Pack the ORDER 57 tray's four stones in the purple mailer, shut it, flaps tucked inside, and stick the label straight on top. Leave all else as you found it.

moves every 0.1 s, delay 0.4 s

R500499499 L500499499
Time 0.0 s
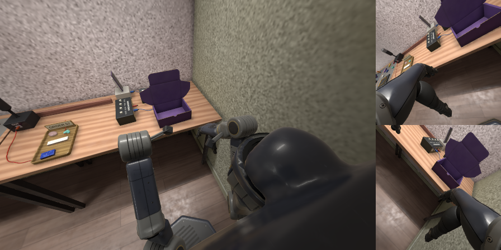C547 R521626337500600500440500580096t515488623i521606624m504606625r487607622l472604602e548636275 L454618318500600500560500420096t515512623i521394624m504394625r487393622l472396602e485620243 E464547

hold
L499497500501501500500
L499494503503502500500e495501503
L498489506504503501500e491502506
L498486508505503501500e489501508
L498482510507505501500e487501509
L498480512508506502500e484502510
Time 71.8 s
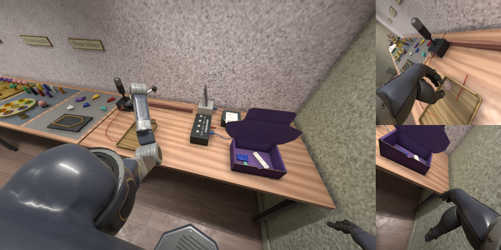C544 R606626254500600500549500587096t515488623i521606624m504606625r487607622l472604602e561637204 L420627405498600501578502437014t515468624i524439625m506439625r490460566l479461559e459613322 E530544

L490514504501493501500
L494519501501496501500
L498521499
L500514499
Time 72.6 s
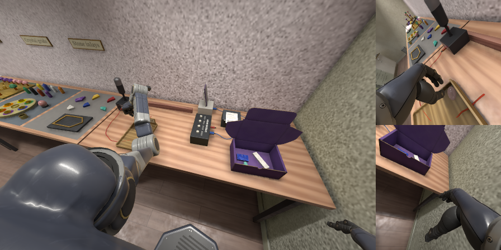C544 R606626254500600500549500587096t515488623i521606624m504606625r487607622l472604602e561637204 L411637409498600501593502462014t515468624i524439625m506439625r490460566l479461559e456609325 E530544

hold
L502499498
hold
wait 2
L500511499500499500500
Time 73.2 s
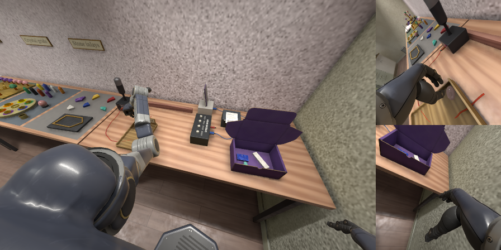C544 R606626254500600500549500587096t515488623i521606624m504606625r487607622l472604602e561637204 L411637409498600501593502462014t515468624i524439625m506439625r490460566l479461559e456610325 E530544

L500523500500497500500
L500526499
L500522499500499500500
L500518499
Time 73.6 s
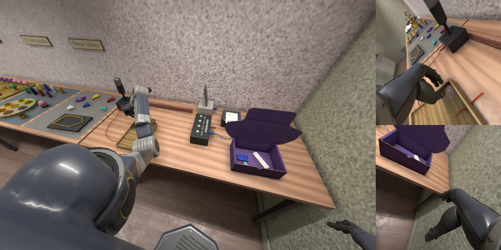C544 R606626254500600500549500587096t515488623i521606624m504606625r487607622l472604602e561637204 L411639409498600501593502463014t515468624i524439625m506439625r490460566l479461559e456610325 E530544

L500513498
L499506493
L497501488
L497501485
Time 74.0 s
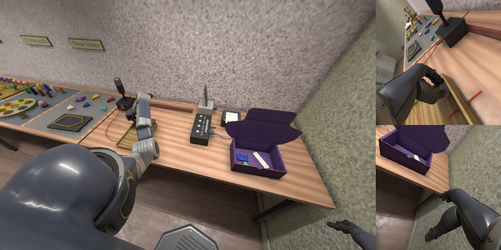C544 R606626254500600500549500587096t515488623i521606624m504606625r487607622l472604602e561637204 L411649409498600500594502465014t515468624i524439625m506439625r490460566l479461559e456612323 E530544

L497500484t500499500
L497501484
L496501484
L496501484
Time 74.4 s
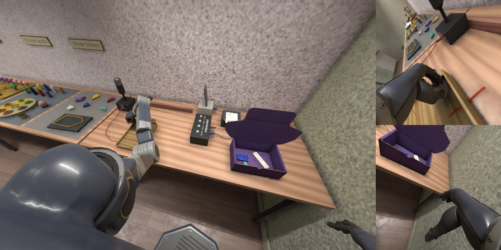C544 R606626254500600500549500587096t515488623i521606624m504606625r487607622l472604602e561637204 L410651405498600501594502465014t515468624i524439625m506439625r490460566l479461559e456615320 E530544

L497499486
L498492491
L499483496t499504500i499496501m500496500
L500478499t500513500i500488500m500488500
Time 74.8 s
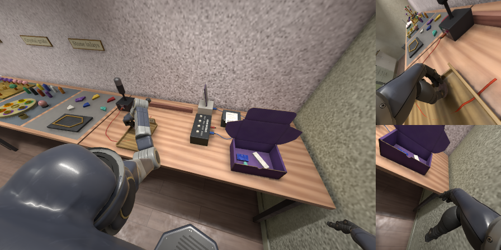C544 R606626254500600500549500587096t515488623i521606624m504606625r487607622l472604602e561637204 L409651399498600501594502465014t515467625i524439625m506439625r490460566l479461559e457620316 E530544

L501480499500503500500t500519500i500481500m500482500
L500487499500509500500m500485500
L500493499500515500500i500492500
L500497499500518500500
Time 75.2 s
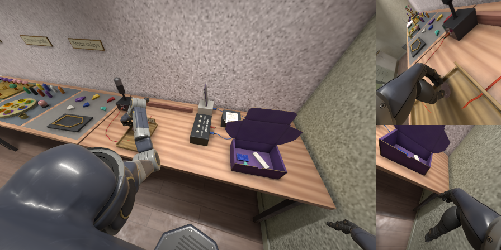C544 R606626254500600500549500587096t515488623i521606624m504606625r487607622l472604602e561637204 L408645397498600500594502465022t515471625i523435626m506434625r490460566l479461559e457620316 E530544

L499497499500519500500
L499497499500518499500
L500497499501518499500
L500497499501519500500
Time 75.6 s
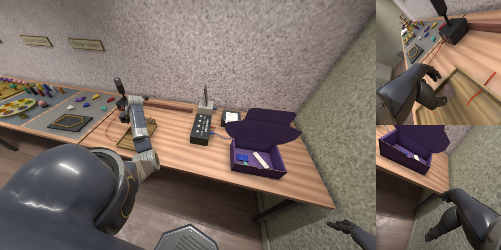C544 R606626254500600500549500587096t515488623i521606624m504606625r487607622l472604602e561637204 L408642397498600501585502447051t515486625i524420626m506420625r490460566l479461559e456621314 E530544

L500496498500519500500
L500497498500518500500
L500497499500518500500
L500497499500518500500
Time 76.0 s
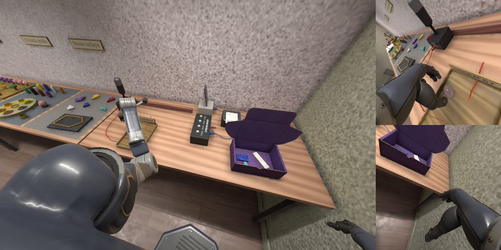C544 R606626254500600500549500587096t515488623i521606624m504606625r487607622l472604602e561637204 L408641397499600501566502425052t515487624i524420626m506419625r490460566l479461559e454623312 E530544

L499496499500518500500
L499497499500518500500
L500497499500519500500
L500497499501519500500
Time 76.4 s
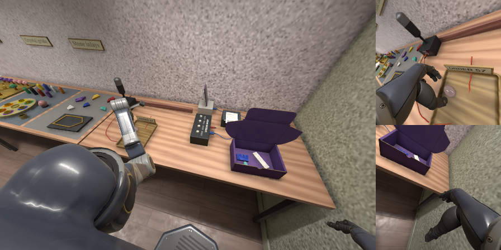C544 R606626254500600500549500587096t515488623i521606624m504606625r487607622l472604602e561637204 L408639397499600501543502410052t515487624i524420626m506419625r490460566l479461559e451623311 E530544

L500496499501518500500
L500497498500518499500
L500497499500518499500
L500496499500518500500
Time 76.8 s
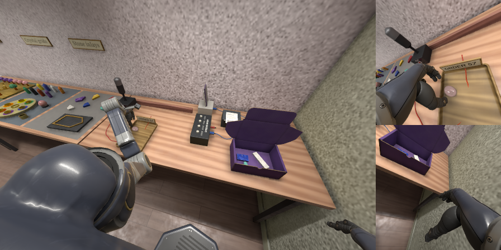C544 R606626254500600500549500587096t515488623i521606624m504606625r487607622l472604602e561637204 L408638397499600502516502401052t515487624i524420626m506419625r490460566l479461559e447622312 E530544

L500496499500517500500
L500497499500511500500
hold
hold
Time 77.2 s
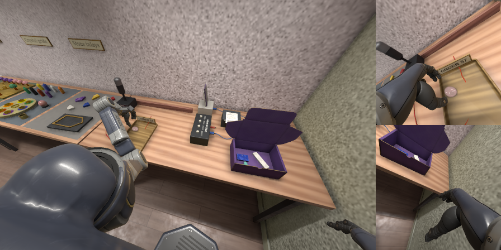C544 R606626254500600500549500587096t515488623i521606624m504606625r487607622l472604602e561637204 L408637397500600502489502401052t515487624i524420626m506419625r490460566l479461559e442618314 E530544

L501505499500507500500t500499500i500501500m500501500
L501512499500515500500
L500514499500518500500
L499513499501518500500
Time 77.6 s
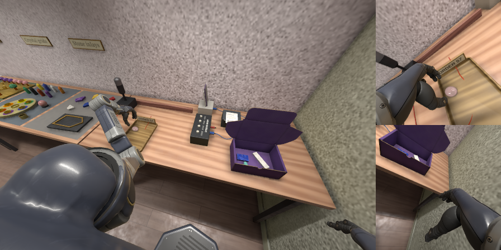C544 R606626254500600500549500587096t515488623i521606624m504606625r487607622l472604602e561637204 L408637397500600502479502402052t515487624i524420626m506419625r490460566l479461559e441617315 E530544

L500513499501518500500
L501514498500517500500
L501516499500511500500
L500518499500505500500
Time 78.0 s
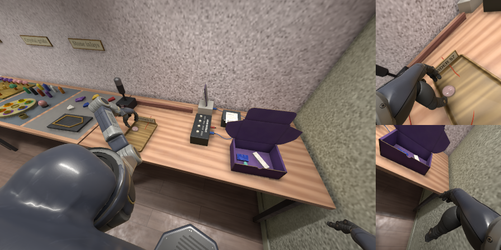C544 R606626254500600500549500587096t515488623i521606624m504606625r487607622l472604602e561637204 L408643397501600502455502410050t515486624i524421626m506420625r490460566l479461559e437614316 E530544

L500517499
L500514498
L500507498
hold
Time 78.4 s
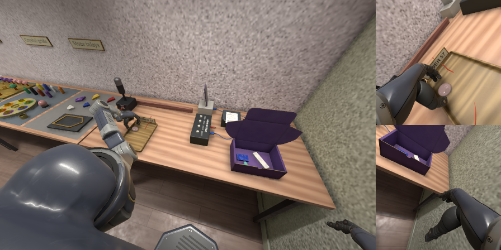C544 R606626254500600500549500587096t515488623i521606624m504606625r487607622l472604602e561637204 L409650397501600501440502420050t515486624i524421626m506420625r490460566l479461559e434612317 E530544

Lt500496500i500504500m500505500
Lt500495500i500505500
Li500505500m500505500
Lt500495500i500506500m500505500
